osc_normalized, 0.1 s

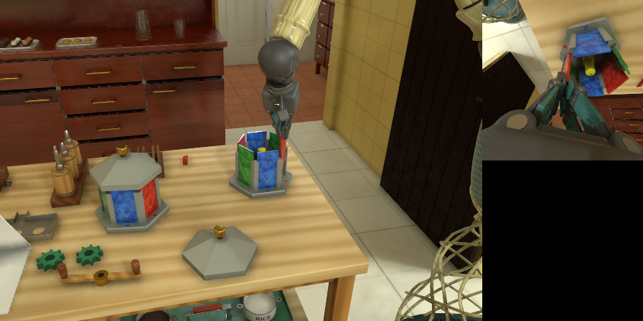R 602 -224 180, -12 -40 -91, 96 -28 -1, 3. Camera 682 757 641, 3 -87 -50, -100 -3 0

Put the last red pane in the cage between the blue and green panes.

[0.001, 0.005, -0.080, 0.001, -0.008, 0.005, 1.00]
